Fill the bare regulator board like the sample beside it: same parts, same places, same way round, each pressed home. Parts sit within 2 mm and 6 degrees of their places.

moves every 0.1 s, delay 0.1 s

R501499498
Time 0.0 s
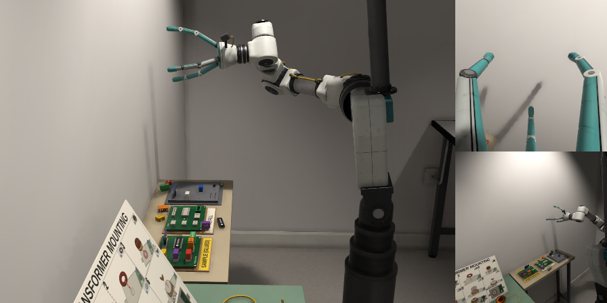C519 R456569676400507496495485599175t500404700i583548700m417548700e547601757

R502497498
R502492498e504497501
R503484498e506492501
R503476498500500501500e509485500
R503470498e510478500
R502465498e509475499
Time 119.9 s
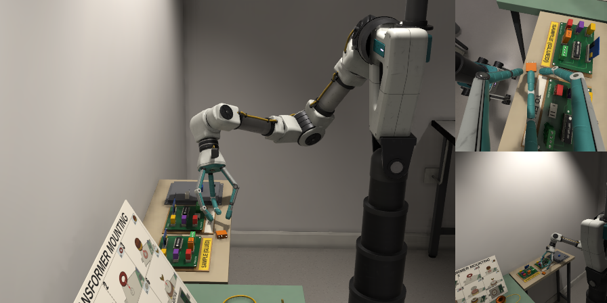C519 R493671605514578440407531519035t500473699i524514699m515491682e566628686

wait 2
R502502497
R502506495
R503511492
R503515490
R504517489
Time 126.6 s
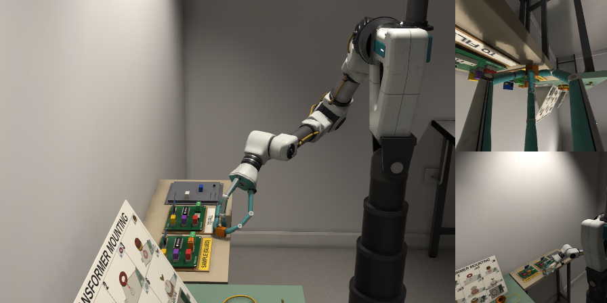C519 R495673595458561433559462429028t500480700i519513699m516491681e588622709

Rt500486499i513508500
Rt500498500i503501500
Rt500503500i497497500
Rt500506501i495496501
hold
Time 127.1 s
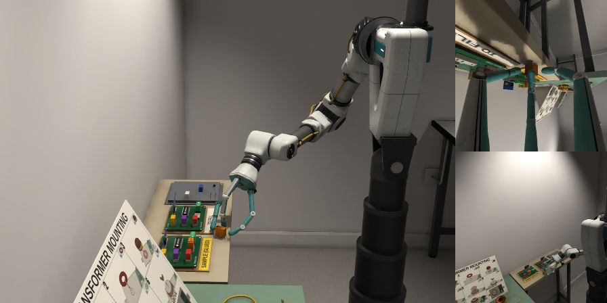C519 R495673595458561433559462429042t500468699i527516699m516491681e588622709

hold
Ri499499500
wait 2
R501497499
R501495499
R501491500
R502489501
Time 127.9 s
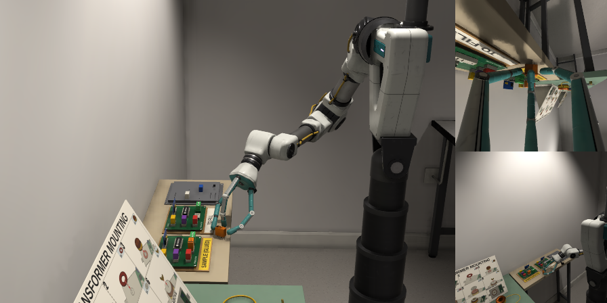C519 R495672595458561433559462429038t500471700i525515700m516491681e588622709

R504484504
R506481506
R506481507
R505485505
R503490503
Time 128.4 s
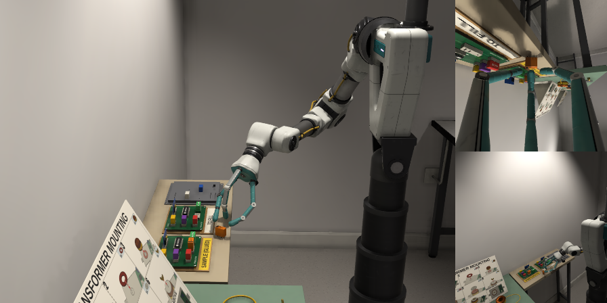C519 R496666597458561433559462429038t500471700i525515700m516491681e589620712

hold
hold
hold
hold
R501497498502502497500t500503500i498499500m461523519
R501495497505506494500
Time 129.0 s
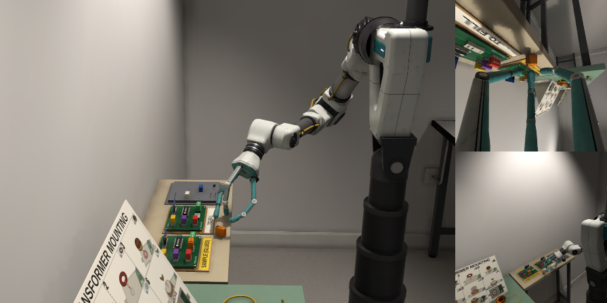C519 R496664598458561433559462429037t500471700i525515700m514492682e589619713

R501493494509514488500i498499500
R501494491513522484500
R500495488516531481500m498501500
R500497486518536482500e475540422
R500499485519540484500e473537410
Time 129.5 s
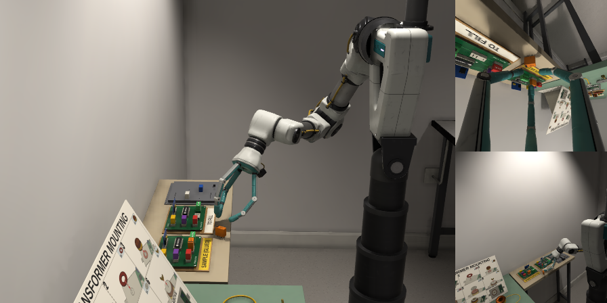C519 R496664596457577452533464413040t500474700i523513700m477513700e584626702

R501502485520542487500
R501503484520544490500
R501504484520544494500
R501504485519542498500
R501505487518537501500
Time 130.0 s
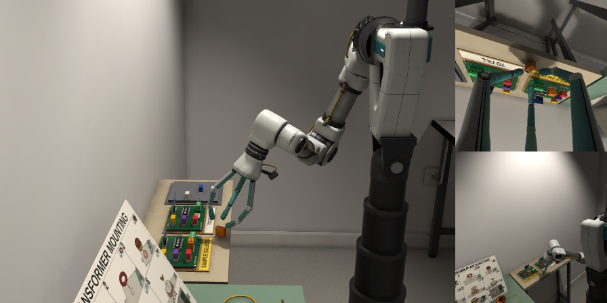C519 R496667594457590498475486404040t500474700i523513700m477513699e574638667

R501504490514529503500
R501503493510520503500
R501501497506511503500
hold
hold
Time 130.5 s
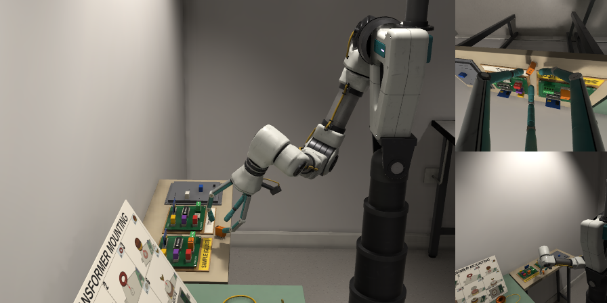C519 R496668593458587527446500416040t500474700i523513700m477513699e570638645

hold
hold
R501503499
R500508500500499500500
R499514500500498500500
R498517501500497500500
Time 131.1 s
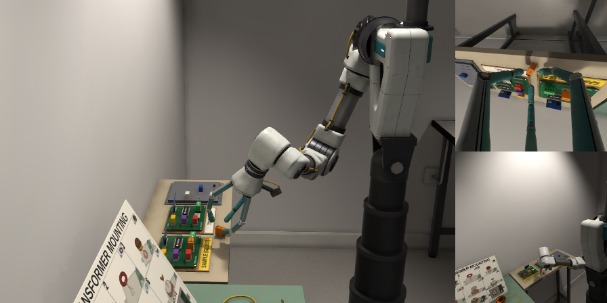C519 R496669593458587527445500416040t500474700i523513700m477513699e571638645

R498517500
R499514500500498500500
R499509500
R500504500
hold
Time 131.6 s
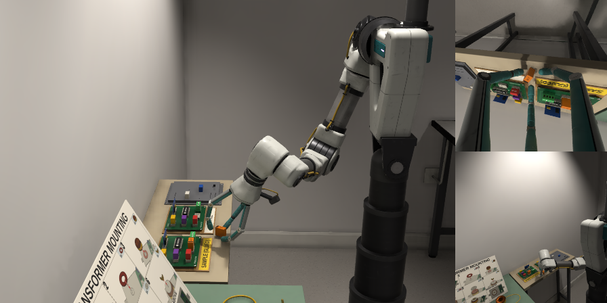C519 R495675594457587526448500415040t500474700i523513700m477513699e572639647

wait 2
Rt500504500i498498500m502499500
Rt500509500i493495500m507496500
Rt500513500i490494500m510494500
Rt500506500i489494500m510494500
Ri495498500m504497500
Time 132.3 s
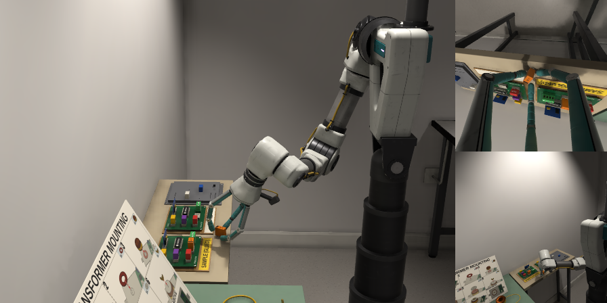C519 R495675594457587526448500415024t500483700i516509700m483510700e572639648

Ri501500499m505497499
Rt500513496i489492495m511493496
Rt500523491i476485488m523486489
Rt500531487i466479483m530480483
Rt500530487i475480486m523480486
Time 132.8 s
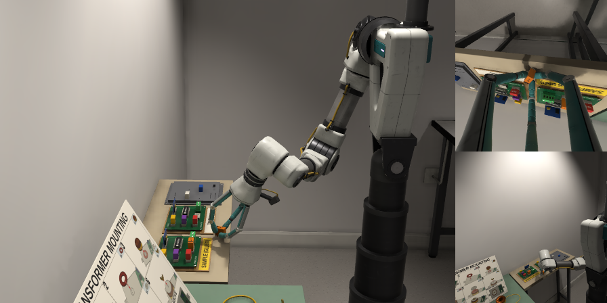C519 R495675594457587526448500415009t500486699i506507697m495507698e572639648

Ri479479487m521479487
Rt500528488i475480485m525481485
hold
hold
R501493499
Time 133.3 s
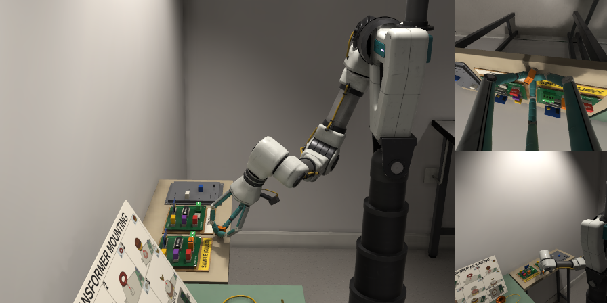C519 R495675594457587526448500415007t500487699i504507697m496507697e572639648

R501487499500498499500
R500481501500492497500
R498480503501484493500
R495481510501474489500
R491482514501466487500
